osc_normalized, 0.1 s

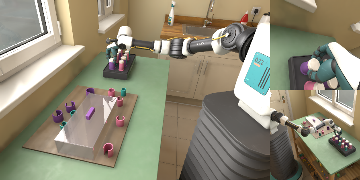R 408 -739 113, 1 0 -100, 45 -89 1, 32, tips 16 23 124, 24 70 125, 6 70 125, -10 43 56, -22 42 51. Base. Camera 580 359 616, -25 -80 -55, -96 27 5

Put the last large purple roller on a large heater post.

[-0.002, 0.000, -0.002, 0.000, 0.000, 0.000, 0.64, -0.006, -0.001, 0.001, 0.000, 0.000, 0.000, 0.000, 0.000, 0.000, 0.000, 0.000, 0.000, 0.000, 0.000, 0.000, 0.000, 0.000, 0.000]
